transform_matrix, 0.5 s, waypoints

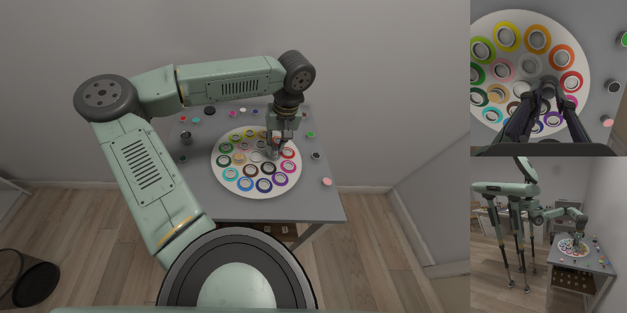R 626 -119 857, 0 0 -100, 0 -100 0, 24. Base. Head 1 53. Camera 230 1 1325, 60 1 -80, 2 -100 0
matrix: 1.000 -0.004 -0.001 0.626 -0.004 -1.000 0.000 -0.119 -0.001 0.000 -1.000 0.857; gripper: 0.024
base: 0.000 0.000 0.000
head: 0.016 0.925

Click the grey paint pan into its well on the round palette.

matrix: 1.000 0.000 0.000 0.626 0.000 -1.000 0.000 -0.119 0.000 0.000 -1.000 0.831; gripper: 0.000
head: 0.014 0.924
